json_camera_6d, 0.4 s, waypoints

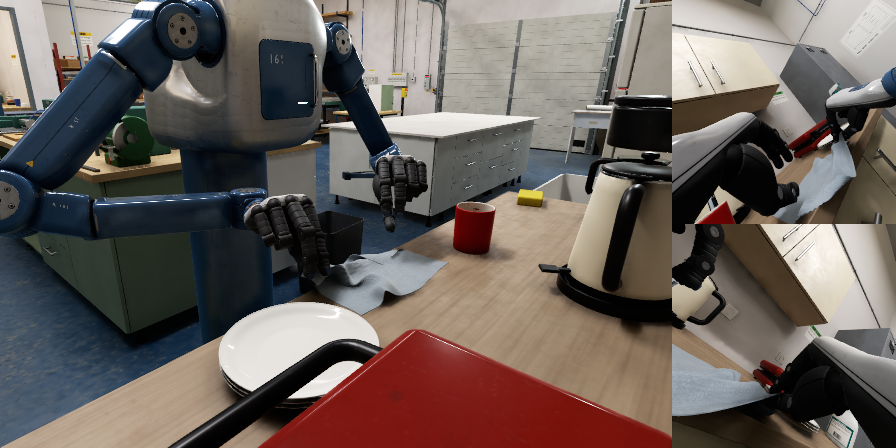R -37 75 696, 39 77 -51, 31 -63 -72, 0, tips 21 58 177, 36 71 179, 8 70 176, -14 61 79, -31 60 72. L 116 -17 866, -1 85 -53, 0 53 85, 35, tips 21 -38 177, 34 -95 178, 9 -95 178, -14 -57 94, -30 -55 84. Camera 344, 0 -95 -32
{"right": {"position": [-0.037, 0.075, 0.696], "rotation": [0.869, -0.120, 0.481, 0.309, -0.626, -0.716], "gripper": 0.000, "thumb": [0.021, 0.058, 0.177], "index": [0.036, 0.071, 0.179], "middle": [0.008, 0.070, 0.176], "ring": [-0.014, 0.061, 0.079], "little": [-0.031, 0.060, 0.072]}, "left": {"position": [0.116, -0.017, 0.866], "rotation": [-1.000, -0.003, 0.007, 0.005, 0.533, 0.846], "gripper": 0.035, "thumb": [0.021, -0.038, 0.177], "index": [0.034, -0.095, 0.178], "middle": [0.009, -0.095, 0.178], "ring": [-0.014, -0.057, 0.094], "little": [-0.030, -0.055, 0.084]}}

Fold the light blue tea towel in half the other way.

{"right": {"position": [-0.037, 0.075, 0.696], "rotation": [0.869, -0.121, 0.480, 0.308, -0.626, -0.716], "gripper": 0.000, "thumb": [0.025, 0.093, 0.162], "index": [0.029, 0.055, 0.171], "middle": [0.007, 0.059, 0.170], "ring": [-0.015, 0.062, 0.079], "little": [-0.031, 0.060, 0.072]}, "left": {"position": [0.131, -0.041, 0.841], "rotation": [-0.986, 0.060, -0.157, -0.129, 0.333, 0.934], "gripper": 0.036, "thumb": [0.021, -0.038, 0.177], "index": [0.033, -0.096, 0.177], "middle": [0.008, -0.095, 0.177], "ring": [-0.014, -0.057, 0.094], "little": [-0.030, -0.056, 0.084]}}
